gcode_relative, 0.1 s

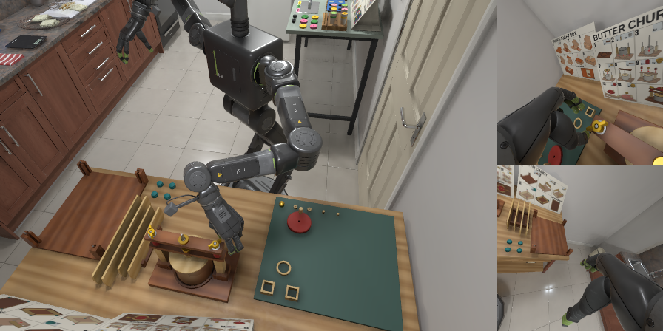R 272 -318 437, 0 0 -100, 100 0 0, 96, tips 15 -12 123, 21 106 124, 4 106 125, -13 107 122, -28 104 102. L 487 483 247, 0 0 -100, 3 -100 0, 42, tips 11 -19 124, 24 -76 125, 6 -76 125, -10 -40 66, -22 -39 59. Base. Camera 696 861 1042, -42 -52 -74, -74 67 -4

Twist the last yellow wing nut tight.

T2 G91 G1 X1.2 Y-1.9 Z-0.9 A0.0 B0.0 C0.0 S39.5
